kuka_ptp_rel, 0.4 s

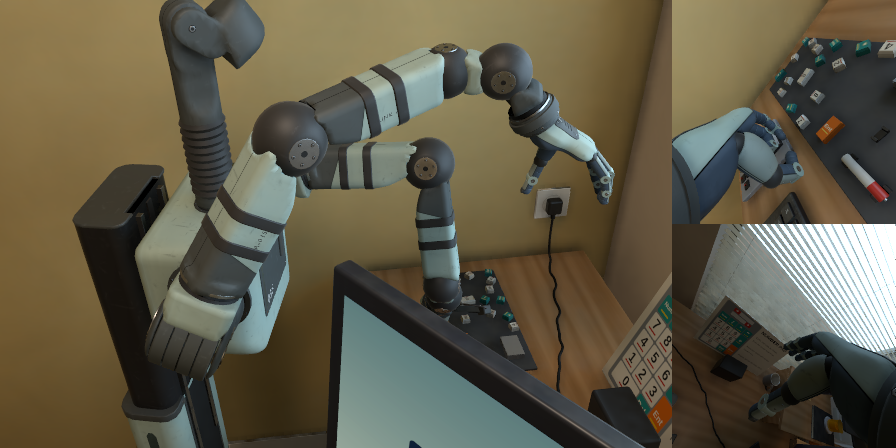R joints 156 -15 32 59 38 -54 -4, 562 14 565, 0 0 -100, 100 0 0, 81, tips 13 -10 103, 18 89 104, 3 90 105, -11 90 102. L joints 103 0 18 101 53 -11 103, 396 272 48, 1 -1 -100, 23 -97 1, 11, tips 14 -22 90, 14 -56 91, 5 -36 62, -8 -34 55. Torso joints 735. Base. Camera 402 -822 1065, -16 81 -56, 99 16 -6

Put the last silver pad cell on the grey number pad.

R: PTP_REL {A1 -0.08, A2 -0.06, A3 -0.05, A4 -0.12, A5 -0.02, A6 -0.05, A7 -0.01}
L: PTP_REL {A1 1.79, A2 -7.37, A3 -5.68, A4 9.35, A5 -6.81, A6 26.02, A7 -21.68}
L: GRIP(11.5)
